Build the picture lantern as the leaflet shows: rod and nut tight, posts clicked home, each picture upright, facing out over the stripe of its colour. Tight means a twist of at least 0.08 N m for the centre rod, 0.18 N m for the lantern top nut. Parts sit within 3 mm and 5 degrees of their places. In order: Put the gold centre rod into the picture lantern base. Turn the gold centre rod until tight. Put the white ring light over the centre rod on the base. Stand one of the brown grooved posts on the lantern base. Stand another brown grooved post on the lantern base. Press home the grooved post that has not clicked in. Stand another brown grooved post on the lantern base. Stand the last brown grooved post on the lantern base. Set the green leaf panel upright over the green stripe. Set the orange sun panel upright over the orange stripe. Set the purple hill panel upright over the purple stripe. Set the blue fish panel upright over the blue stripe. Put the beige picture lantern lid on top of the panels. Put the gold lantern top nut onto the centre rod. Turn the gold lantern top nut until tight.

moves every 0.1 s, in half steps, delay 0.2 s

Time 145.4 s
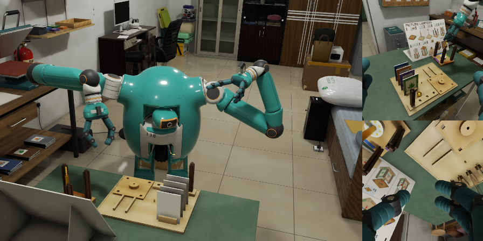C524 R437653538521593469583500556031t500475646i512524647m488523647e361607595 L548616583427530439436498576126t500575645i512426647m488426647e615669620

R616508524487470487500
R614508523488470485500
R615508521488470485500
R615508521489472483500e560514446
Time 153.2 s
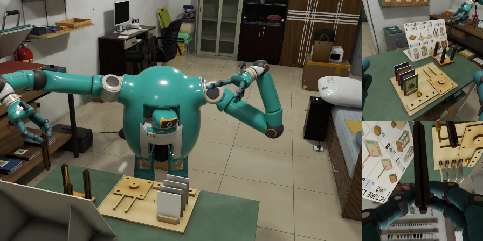C524 R387644521568568474536499593013t500484645i512515646m488515646e351618609 L548616583427530439436498576126t500575645i512426647m488426647e615669620

R498584499
R500586500
R500582500
R500566500
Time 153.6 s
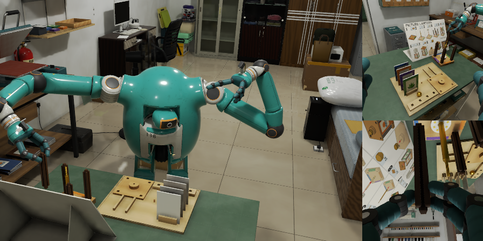C524 R385663520568568473537500593013t500484645i512515646m488515646e350621610 L548616583427530439435498576126t500575645i512426647m488426647e615669620

R500546500
R500522500
R500506500
hold
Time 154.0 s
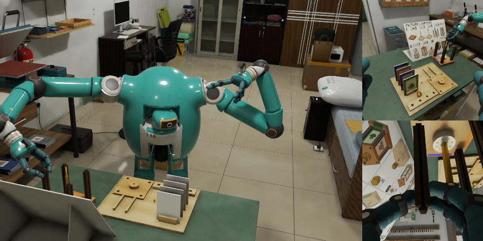C524 R385678520568568473537500593013t500484645i512515646m488515646e350626609 L548616583427530439436498576126t500575645i512426647m488426647e615669620

hold
R500502500
R503506499503500499500
R504510501504500498500
R503510499
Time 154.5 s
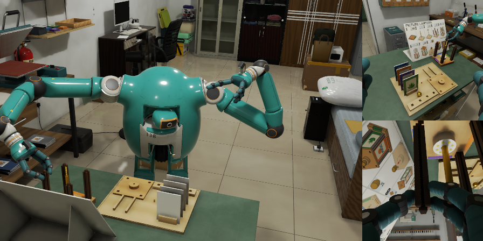C524 R385679520568568474537499593013t500484645i512515646m488515646e350626609 L548616583427530439436498576126t500575645i512426647m488426647e615669620

R502510501
R500510500
R500510500
R500510500
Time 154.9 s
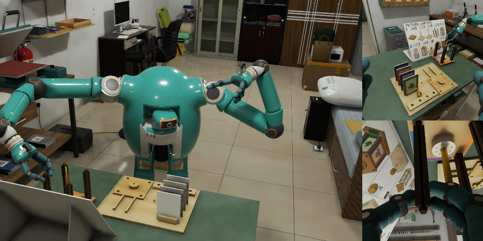C524 R386681520569568475537498593013t500484645i512515646m488515646e350627608 L548616583427530439436498576126t500575645i512426647m488426647e615669620

R500510500
R500510500
R500510500
R500508500
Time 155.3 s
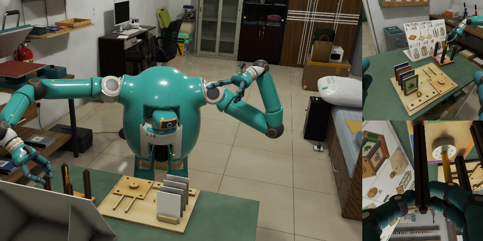C524 R386683520569568475537498593013t500484645i512515646m488515646e350628608 L548616583427530439436498576126t500575645i512426647m488426647e615669620

hold
hold
Rt500516493i500487495m500487495
Rt500526486i500479491m500479490
R500504500t500530483i500476489m500476488
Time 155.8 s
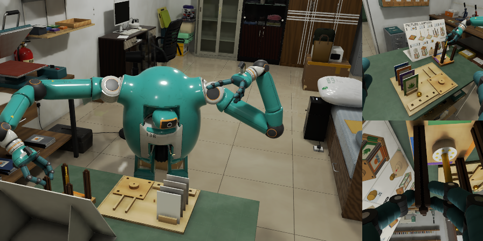C524 R386684520569568474537498593013t500485645i512515646m488515646e350629608 L548616583427530439436498576126t500575645i512426647m488426647e615669620

R500506500
R500510500
R500514500
R500518500
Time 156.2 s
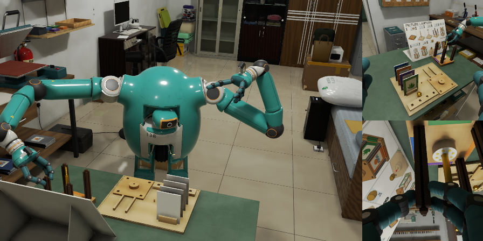C524 R386685520569568474537498593011t500486644i512514646m488514646e350629608 L549616583427530439436498576126t500575645i512426647m488426647e615669620

R499522502
R499526502
R500528500
R500530500
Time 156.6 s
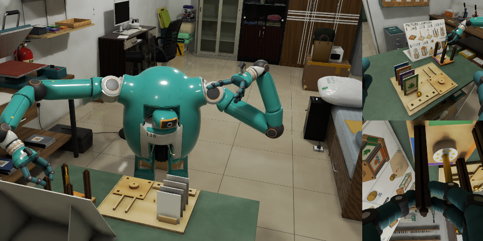C524 R386685520569567474537498593011t500486644i512514646m488514646e350630608 L549616584427530439436498576126t500575645i512426647m488426647e615669620

R499530502
R499526502t500517493i500486495m500486495
R500514500t500502500i500498500m500499500
R502506501t500499500i500501500m500501500
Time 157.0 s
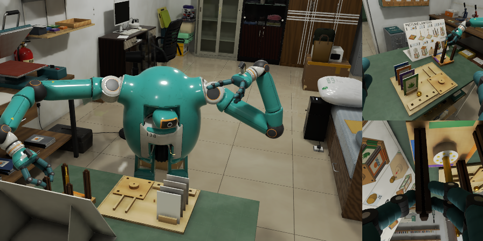C524 R386687520569568474537498593011t500486644i512515646m488514646e350630608 L549616583427530439436498576126t500575645i512426647m488426647e615670620

R502502501t500498500i500502500m500502500
Rt500498499i500502499
R500496500m500501500
Ri500501500
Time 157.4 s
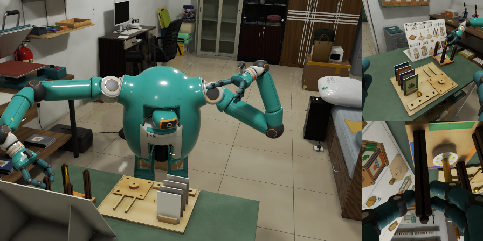C524 R386687520569568475537498593016t500483645i512517647m488517646e350630608 L548616583427530439436498576126t500575645i512426647m488426647e615669620

hold
hold
R500484500
R500462500t500499501i500501500m500502500
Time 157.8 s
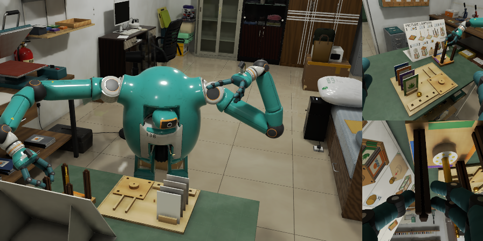C524 R386687520569568475537498593018t500482644i512518646m488517646e350630608 L548616583427530439436498576126t500575645i512426647m488426647e615669620

R502432501t500498501
R506414502502498501500t500501501i500497500m500497500
R519414503502498504500t500503501
R536424504504498505500t500502500i500498500m500498500
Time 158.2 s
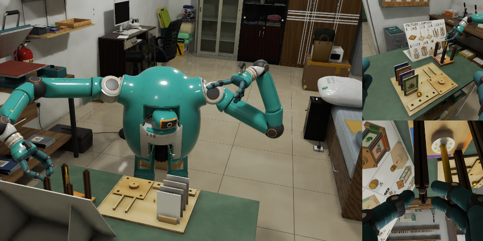C524 R386676520568568474537498593020t500481645i512519646m488518646e350627609 L548616583427530439436498576126t500575645i512426647m488426647e615669620

R559442508505498511500t500511496i500491497m500492497
R579464511507498514500t500504499i500498500m500498500
R599480513509496518500t500509497i500493498m500493498
R613492515510496521500t500495503i500503502m500503502
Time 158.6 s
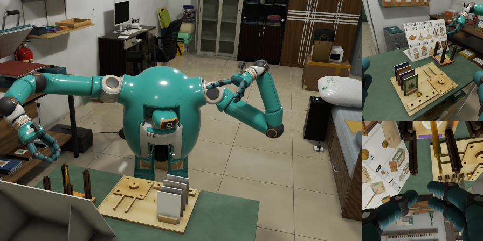C524 R396661522564573478536497593007t500488643i512512645m488512645e350621609 L548616583427530439436498576126t500575645i512426647m488426647e615669620

R618498514510496521500e525496447
R617500515510496521500t500494502e534494438
R619500516510496521500
R619500516509496523500
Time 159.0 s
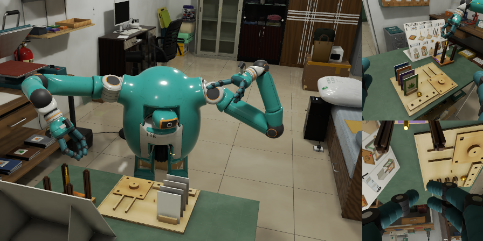C524 R420659525552584485533496594011t500486645i512514647m488514646e354619601 L548616583427530439435498576126t500575645i512426647m488426647e615669620

R619502516509496523500
R617498515508496520500
R619498516508496520500
R619500516509496523500
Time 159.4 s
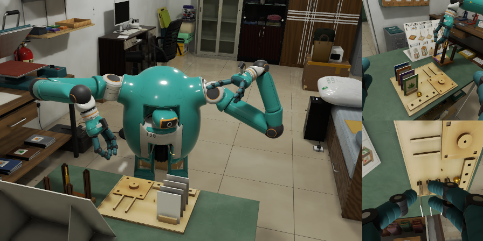C524 R446659528537593493531495595013t500484645i512514647m488514647e367619583 L548616583427530439435498576126t500575645i512426647m488426647e615669620

R619500516509496523500e616474433
R619500516507496522500
R616500517507496522500
R614502516507496522500
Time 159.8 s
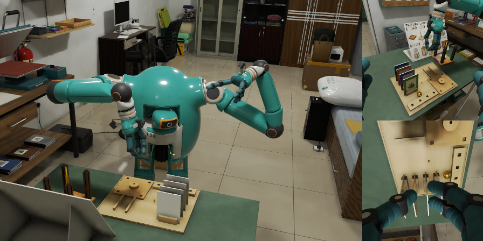C524 R472659532521598500529494596013t500484645i512514647m488514647e390615566 L548616583427530439435498576126t500575645i512426647m488426647e615669620

R599516513507496519500
R580532513504498515500
R555550508503498509500
R534560503501498506500
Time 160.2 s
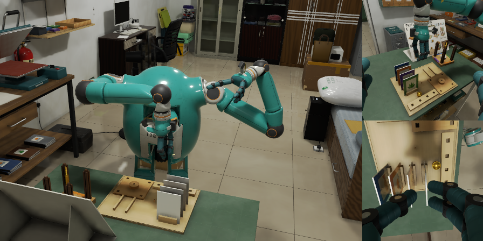C524 R495662535505600506527493596013t500484645i512514647m488514647e420611559 L549616583427530439435498576126t500575645i512426647m488426647e615669620

R516556501
R506542502
R501522503
hold
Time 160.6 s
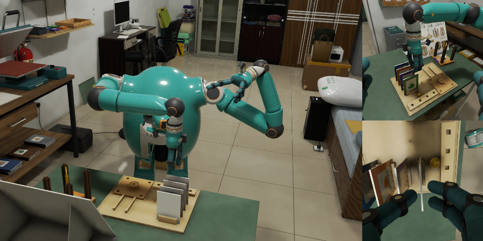C524 R501673536501600507527493596013t500484645i512514647m488514647e430617558 L548616583427530439435498576126t500575645i512426647m488426647e615669620

hold
R499514497
R497528498
R497536498
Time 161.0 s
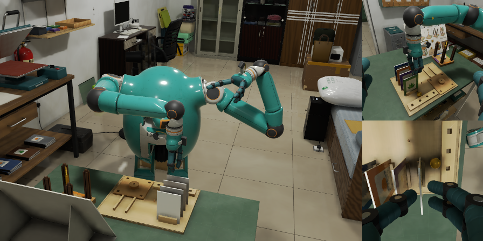C524 R501675536502600507527493596013t500484645i512514647m488514647e430618557 L548616583427530439436498576126t500575645i512426647m488426647e615669620

R497538498500502500500
R500534500
R500524500
R500512500
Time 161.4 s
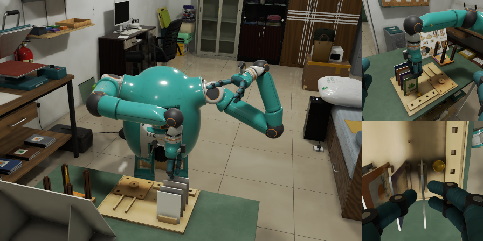C524 R500683536501600507527493596013t500484645i512514647m488514647e429622557 L548616583427530439436498576126t500575645i512426647m488426647e615669620

hold
hold
Rt500504500i500494500m500495500
hold
Rt500504500i500494500m500495500
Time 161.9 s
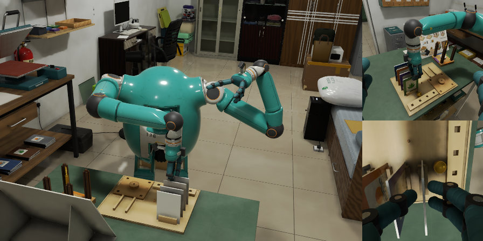C524 R501686536501600507527493596013t500484645i512514647m488514647e429624556 L548616583427530439436498576126t500575645i512426647m488426647e615669620

Rt500504501i500494500m500494500
Rt500504500i500499499
Rt500505500m500499499
Rt500502498i500496498m500497498
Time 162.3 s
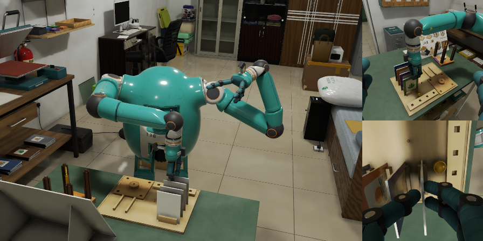C524 R501686536502600507527493596002t500490646i512508648m488509647e429624556 L548616583427530439436498576126t500575645i512426647m488426647e615669620

Rt500505497i500492498m500494497
Rt500508496i500489497m500490497
Rm500491496
hold
R498490499
R498474499m500492497
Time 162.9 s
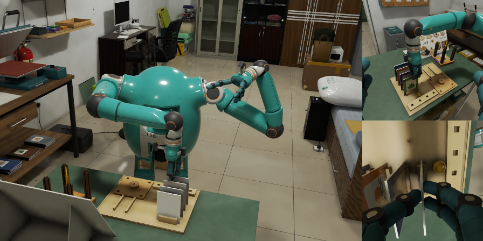C524 R501686536501600507527493596000t500492645i512507647m488507647e429624556 L549616583427530439436498576126t500575645i512426647m488426647e615669620

R501446498t500509496i500492496m500493497
R500422500
R499402502
R499392502
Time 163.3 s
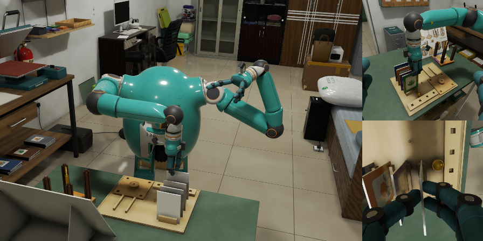C524 R500677536502600507527493596000t500491645i512506647m488507646e429620557 L548616583427530439436498576126t500575645i512426647m488426647e615669620

R494390501500496500500
R484394499500492500500
R464408496500486500500
R443426496500480500500
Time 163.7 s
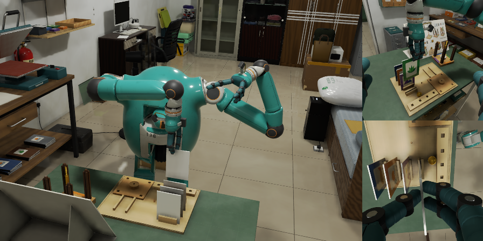C524 R499654536502600507525493597000t500491645i512506647m488507646e430609559 L549616583427530439436498576126t500575645i512426647m488426647e615669620

R422448494500472500500e441460516
R405466492499464502500e423462521
R393480491497458501500e414474522
R387490490500456500500e409494521
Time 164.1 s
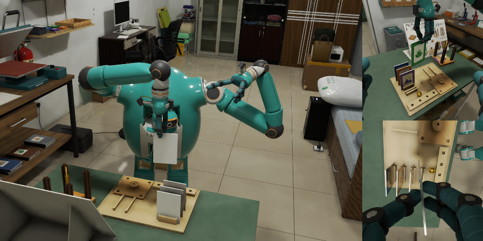C524 R485639535501600506508494599000t500491645i512506647m488507646e422600562 L549616583427530439436498576126t500575645i512426647m488426647e615669620

R385492489500456500500e412492528
R387492490497458501500e416492533
R386492491497456501500e420500533
R386490491499456502500e427506533
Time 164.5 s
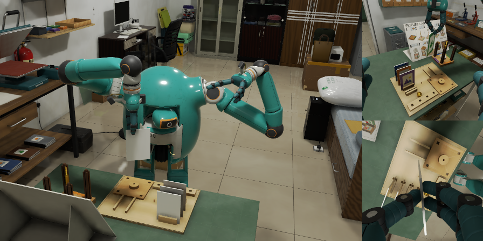C524 R460636533499600505475495597000t500491645i512506647m488507646e403596568 L548616583427530439436498576126t500575645i512426647m488426647e615669620

R384492490500456500500e431496543
R387494490500456500500e435500543
R387488490498456499500e440508540
R387494490498456499500e446514538
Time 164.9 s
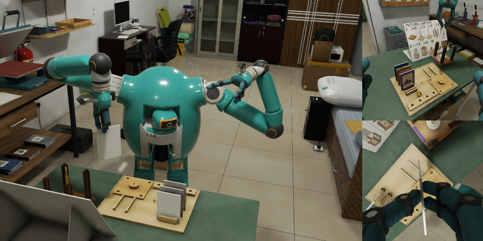C524 R435635531498600504445495583000t500491645i512506647m488507646e385596576 L548616583427530439436498576126t500575645i512426647m488426647e615669620

R385492489497456501500
R386494491499458502500
R397500492500460500500
R413512493500466500500
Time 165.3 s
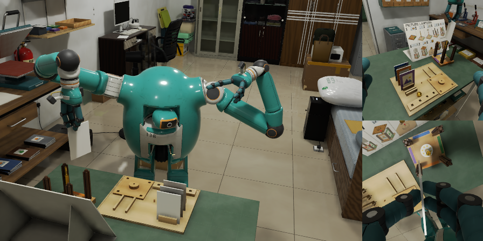C524 R409633528498600502420497560000t500491645i512506647m488507646e373598585 L548616583427530439436498576126t500575645i512426647m488426647e615669620

R435530493499474502500
R457550496499482502500
R475556498500490500500
R489546498
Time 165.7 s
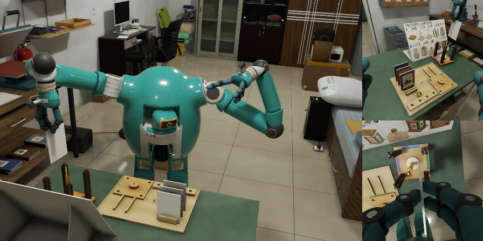C524 R392638527498600502409497541000t500491645i512506647m488507646e366602591 L548616583427530439436498576126t500575645i512426647m488426647e615669620

R498528499
R500512500
hold
R502500501
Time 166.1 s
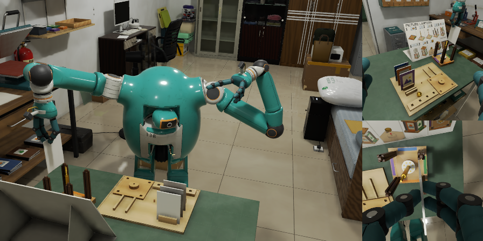C524 R390646527498600502408497538000t500491645i512506647m488507646e363606593 L548616583427530439436498576126t500575645i512426647m488426647e615669620

hold
R501502498
R499506497502502504500
R499510497504504508500
R499512497
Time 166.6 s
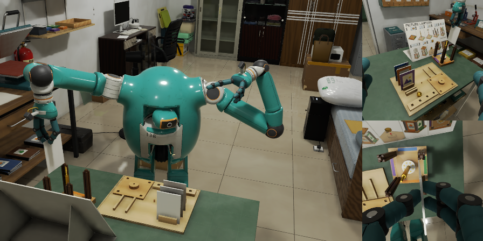C524 R390647527498600502408497538000t500491645i512506647m488507646e363606593 L548616583427530439436498576126t500575645i512426647m488426647e615669620

R498510499
R499510502500502500500
R499510502
R500510500
